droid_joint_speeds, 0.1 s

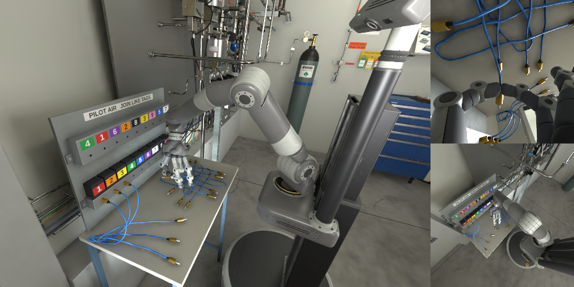R joints -47 36 -53 104 -101 -86 12, 557 171 809, -11 38 -92, -95 22 21, 0, tips 0 -14 158, 30 96 175, 0 6 160, -30 102 174. Torso joints 561. Camera 97 750 1353, 36 -82 -45, -90 -43 6

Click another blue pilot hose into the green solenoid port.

[0.39, -0.20, 0.32, 0.09, 0.50, -0.48, 0.71, 1.00, 0.000, 0.000, 0.000, 0.000, 0.000, 0.000, 0.000, 0.000, 0.000, 0.000, 0.000, 0.000, 0.000]
